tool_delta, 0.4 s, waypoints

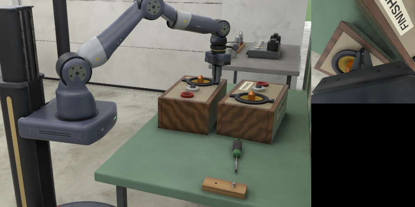R 266 424 1509, 0 100 0, 59 0 -81, 9. Base. Camera 575, 0 33 94, 100 0 0

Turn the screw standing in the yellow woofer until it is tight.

R500500500500500463515 B500500500
